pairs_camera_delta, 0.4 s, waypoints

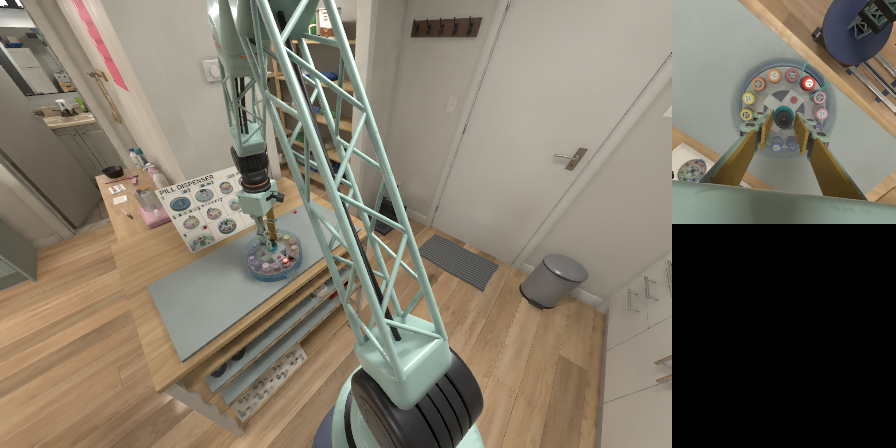R -259 62 886, 0 77 64, -24 62 -75, 42. Base. Camera 746, 0 -77 -64

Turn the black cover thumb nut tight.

rotation rx=+0.0 ry=-29.8 rz=-24.5 | base forward=+0 left=+0 turn_left=+0.0
